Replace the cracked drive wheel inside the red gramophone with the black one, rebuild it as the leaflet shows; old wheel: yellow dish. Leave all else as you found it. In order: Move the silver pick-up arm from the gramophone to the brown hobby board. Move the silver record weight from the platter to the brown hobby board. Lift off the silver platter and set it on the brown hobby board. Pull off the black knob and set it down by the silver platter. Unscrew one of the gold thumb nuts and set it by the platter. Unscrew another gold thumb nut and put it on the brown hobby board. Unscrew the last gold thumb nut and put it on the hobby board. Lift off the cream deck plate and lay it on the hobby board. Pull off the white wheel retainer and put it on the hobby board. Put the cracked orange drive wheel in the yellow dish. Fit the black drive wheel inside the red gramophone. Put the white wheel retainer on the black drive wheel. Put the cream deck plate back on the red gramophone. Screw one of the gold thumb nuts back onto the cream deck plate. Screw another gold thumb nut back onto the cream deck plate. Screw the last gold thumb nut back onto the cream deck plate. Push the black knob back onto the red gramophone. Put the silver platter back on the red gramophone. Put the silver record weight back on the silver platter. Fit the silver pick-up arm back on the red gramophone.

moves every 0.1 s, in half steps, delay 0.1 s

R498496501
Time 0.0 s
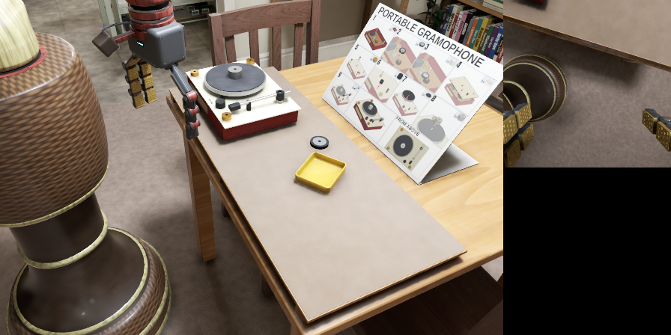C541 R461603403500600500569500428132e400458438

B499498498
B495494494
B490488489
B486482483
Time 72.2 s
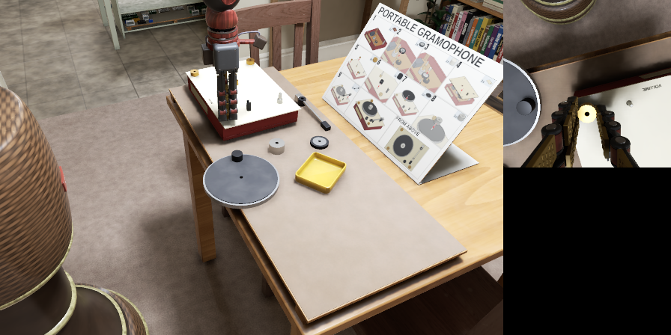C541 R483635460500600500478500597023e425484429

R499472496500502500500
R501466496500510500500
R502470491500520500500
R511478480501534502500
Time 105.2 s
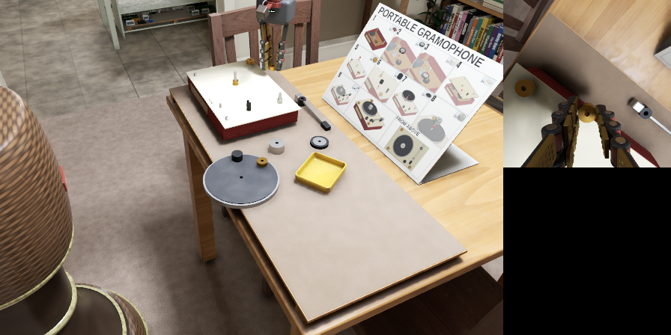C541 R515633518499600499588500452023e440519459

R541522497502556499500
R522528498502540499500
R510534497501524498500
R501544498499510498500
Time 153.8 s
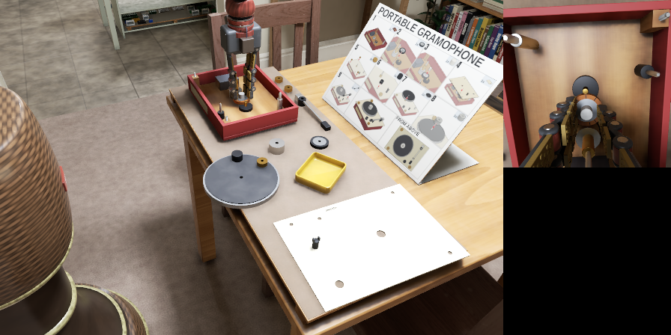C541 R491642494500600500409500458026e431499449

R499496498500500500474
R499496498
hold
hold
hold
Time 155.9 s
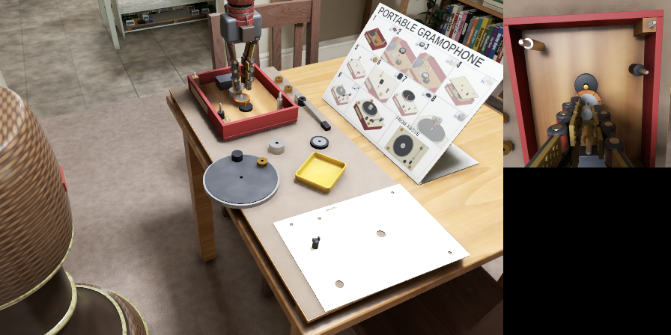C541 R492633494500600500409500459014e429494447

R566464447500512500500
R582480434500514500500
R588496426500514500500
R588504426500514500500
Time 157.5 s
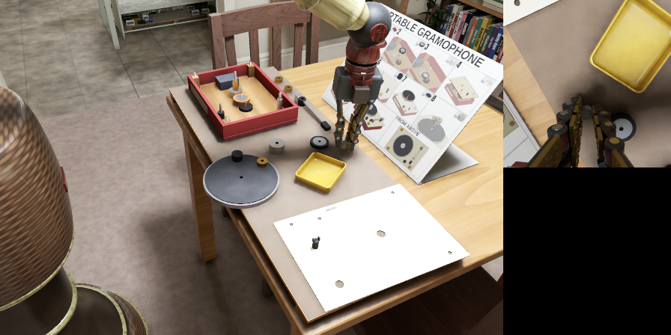C541 R554647445499600501400499498013e463531421

R494508502
hold
hold
hold
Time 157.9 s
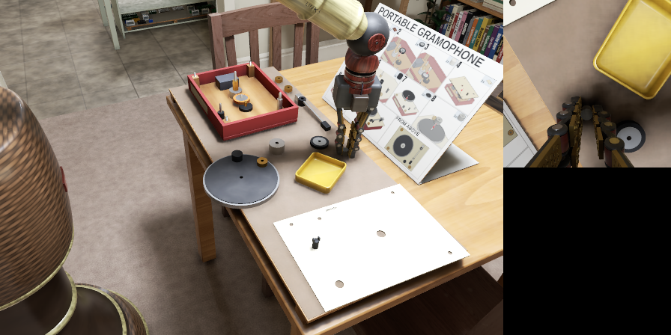C541 R555650445500600500400500499013e464533421

hold
R496500501500500500514
hold
hold
hold
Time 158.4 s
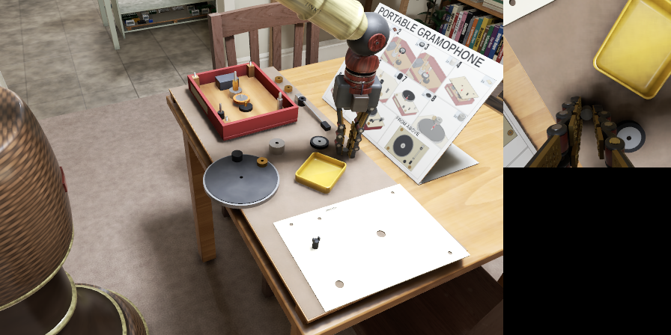C541 R555651445500600500400500499019e464534421

hold
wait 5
R496496501
hold
hold
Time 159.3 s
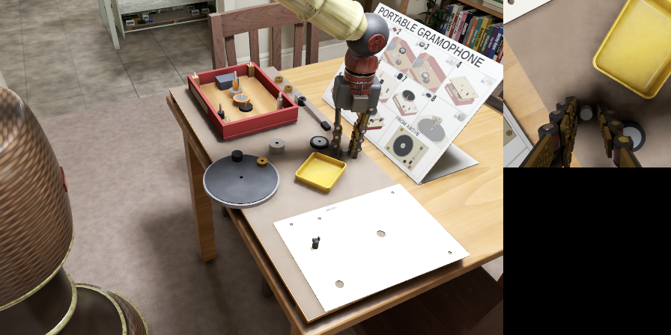C541 R554651445500600500400500499028e463533421

hold
R498478501
R496460501500498500532
R486444510500496500500
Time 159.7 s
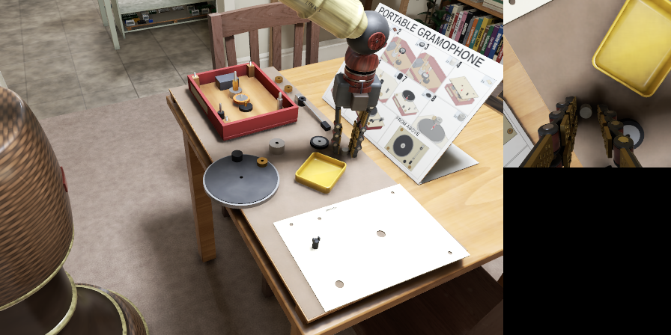C541 R555649445500600500400500499028e463533421

R470440521500492500500
R450440538500488500500
R433444551500486500500
R421454561500486500500
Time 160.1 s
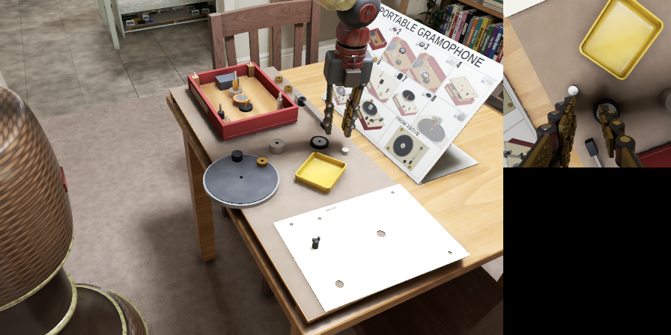C541 R547637451500600501400500492033e459520423

R417460562501486502500
R416468564501486502500
R416474566501486502500
R416478564499486502500
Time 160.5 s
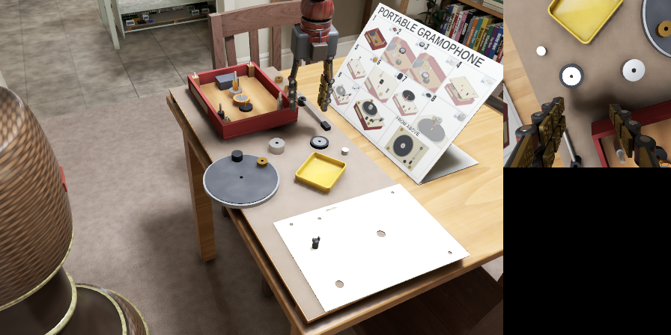C541 R530630464501600501402501482060e449505429

R416482564501486502500
R414484565501484502500
R414490565501484502500
R414496565501486502500
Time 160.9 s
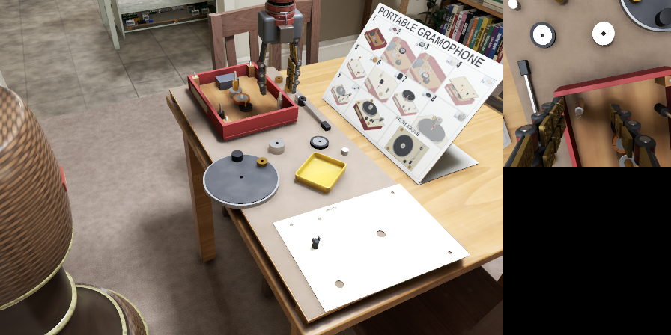C541 R509627480501600500405501469060e436495438

R415504562501486502500
R424516556501486502500
R438526548502488499500
R460534528501492502500
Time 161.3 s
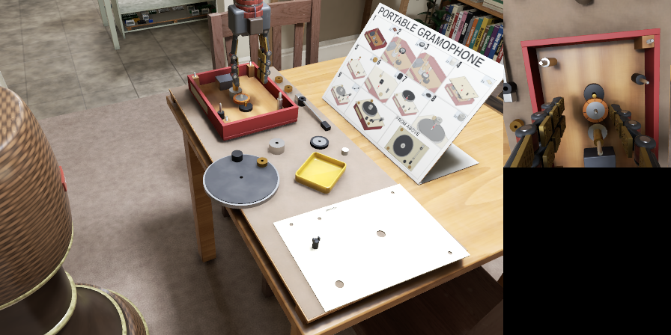C541 R495629492500600500408500461060e430493444

R482530511
R496516501502498501500
hold
R499494496
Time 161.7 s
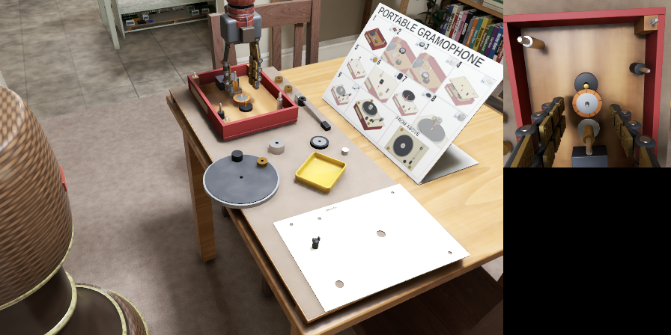C541 R491635495500600500409500458060e429495447

hold
hold
hold
R501498498
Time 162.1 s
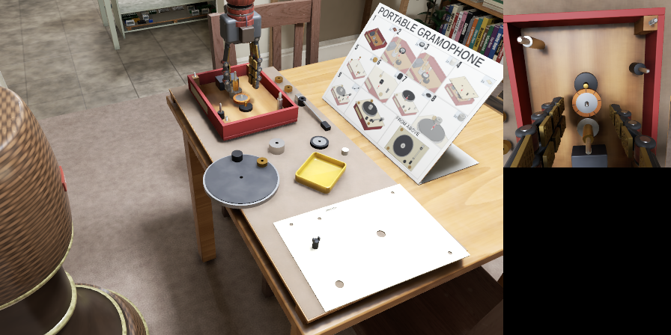C541 R491635495500600501409500458060e429495447

hold
R501496496
hold
hold
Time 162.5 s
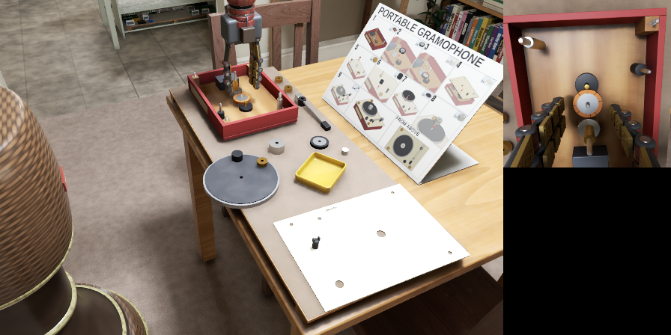C541 R492635494500600501409500458060e430495447

hold
R497510497
R497522497
R497528497
R499524498
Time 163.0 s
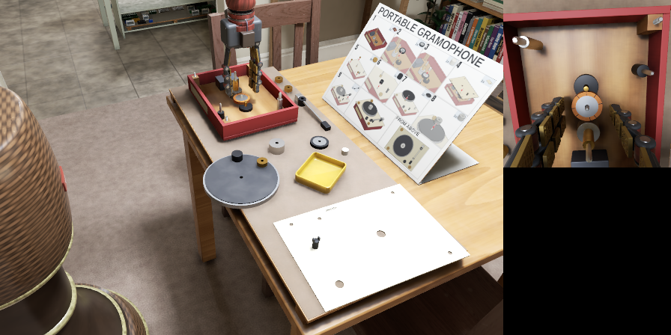C541 R491639494500600501409500458060e430497448

R499522496
R499516496
R499508498
hold
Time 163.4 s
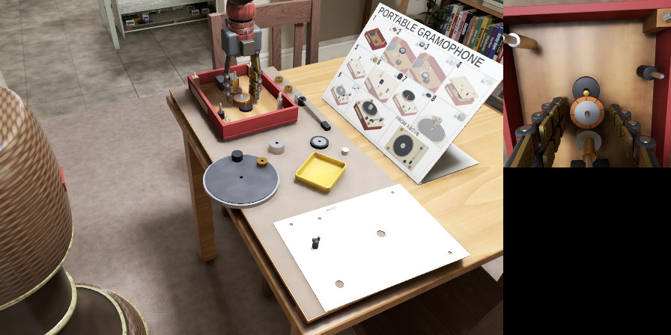C541 R491644494500600501409500458060e432500449

hold
R497496497500500500476
hold
hold
R499496498
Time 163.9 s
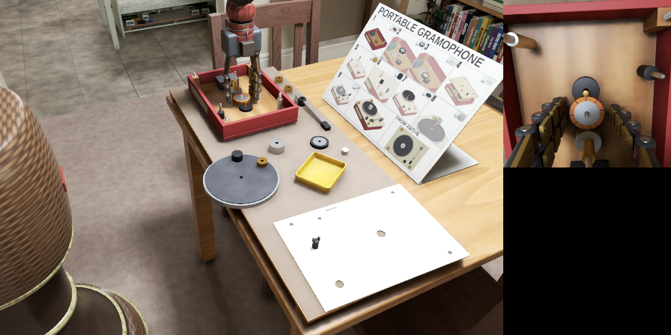C541 R491644494500600500409500458060e432501449

hold
hold
hold
hold
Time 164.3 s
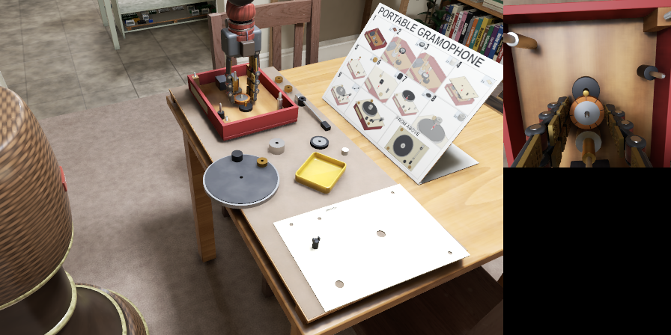C541 R491644494500600500409500458044e432501449

hold
hold
hold
R499488498
R499480498
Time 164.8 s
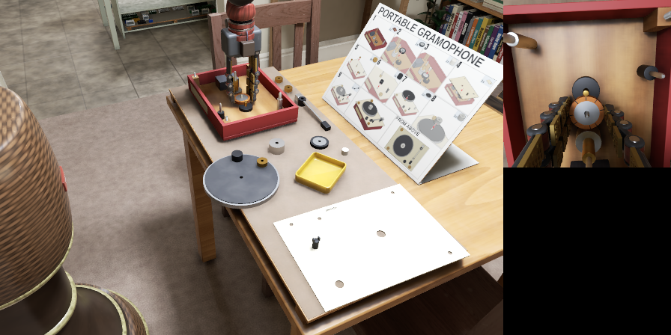C541 R491643494499600500409500458044e432500449

R499472498
R499472498
R499474498
R499478498
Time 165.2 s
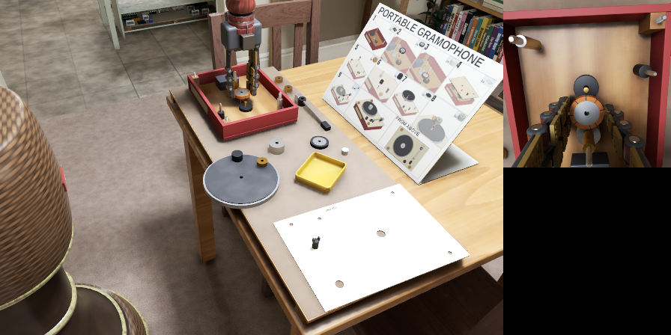C541 R491639494500600501409500458044e431498448

R499486496
hold
hold
hold
R497482497
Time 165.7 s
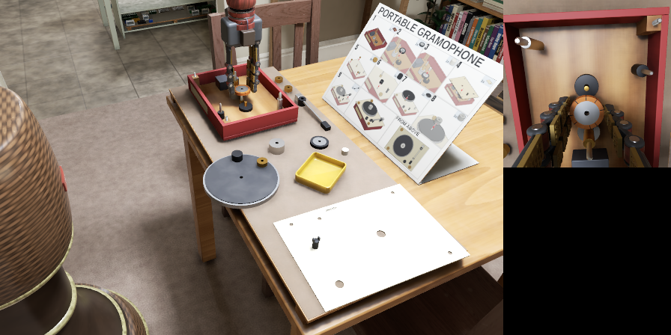C541 R492637494500600500409500458044e430497448

R500468494
R511462480499496498500
R522468461500490500500
R539478438500486500500
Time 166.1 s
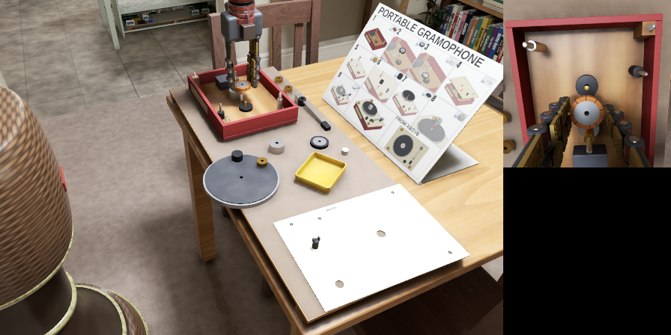C541 R492632493500600500410500457044e429493446

R551486420500484500500
R556494410500482500500
R558500410500482500500
R558504410500482500500
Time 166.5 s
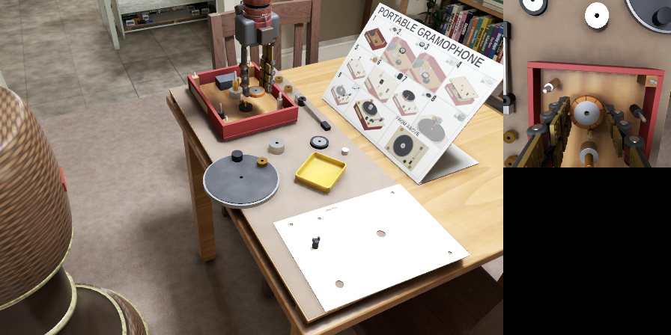C541 R502630478500600501415500447044e434492437

R556504410499482498500
R556508408499482498500
R556508408498482499500
R556510408498482499500
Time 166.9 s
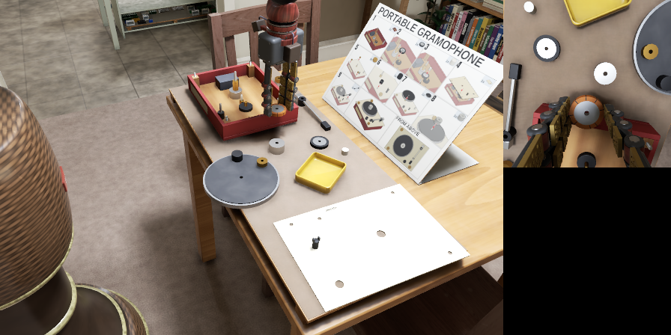C541 R515632459500600501423500436044e441495428

R556512408499482498500
R556512410499482498500
R554512411499482498500
R552512415499482498500
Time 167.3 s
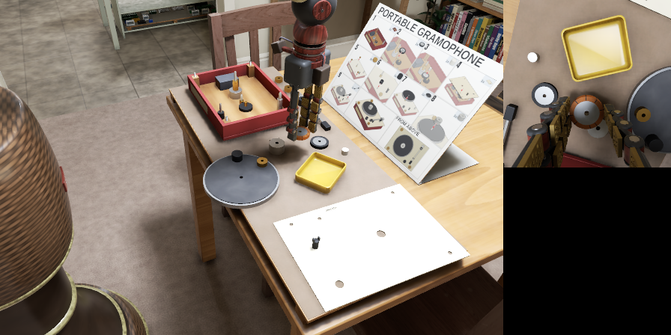C541 R528635440500600501432500426044e448500418

R547512423499484498500
R536510442499488498500
R521508463499492498500
R508502483
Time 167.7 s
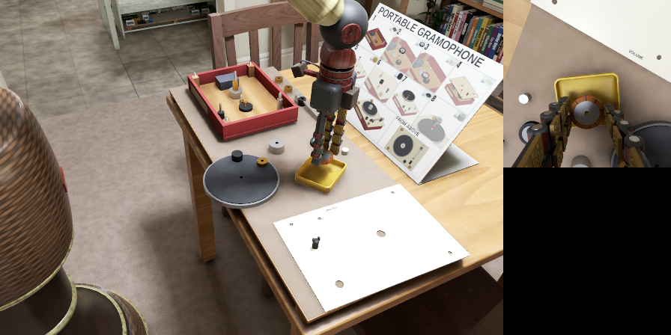C541 R538638424500600501441501419044e454507409

hold
R496494501498500501500
R496496501
R498496501500500500500
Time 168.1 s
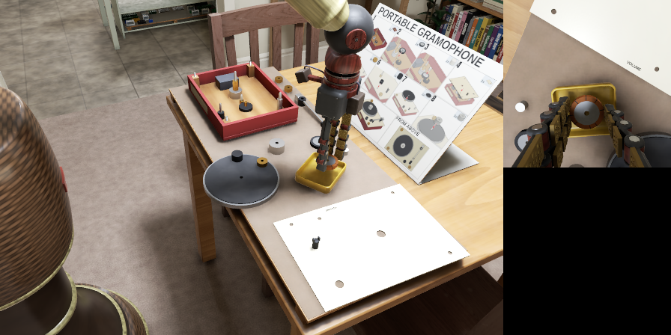C541 R539639421500600500443500418044e455508409

R497498503
R490512509500496500500
R485526514500492500500
R487536512
